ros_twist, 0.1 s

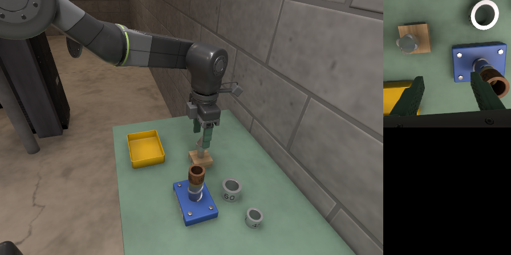R 678 118 194, 1 0 -100, -18 -98 -1, 63. Camera 388 -299 600, 42 68 -60, 87 -49 5

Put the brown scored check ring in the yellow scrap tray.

twist: {linear: {x: -0.133, y: -0.181, z: -0.023}, angular: {x: 0.00, y: 0.00, z: 0.00}}
gripper: {position: 0.062}
